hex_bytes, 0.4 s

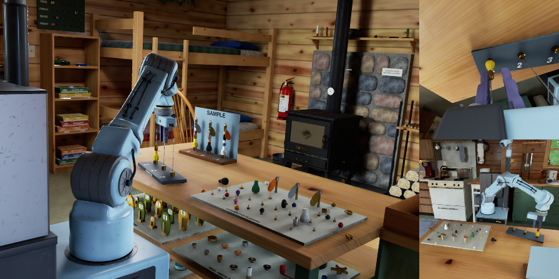R -157 319 1614, 1 100 -1, 45 -1 -89, 21. Base. Camera 432, 1 19 98, 100 -6 0

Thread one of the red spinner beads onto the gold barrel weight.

989CA67BC800800800B5B800800800
